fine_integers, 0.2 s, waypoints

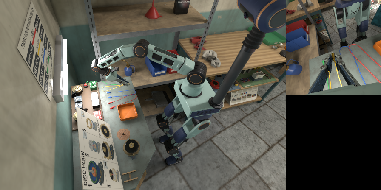R 425 -275 58, -70 2 -72, 4 100 -1, 12. Base. Camera 532 658 1017, -17 -63 -76, -98 22 4
42486,-27511,5836,-469,-23676,-74,1234,0,0,0

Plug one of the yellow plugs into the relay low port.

42501,-27517,5730,-468,-23646,-78,0,-2,25,0
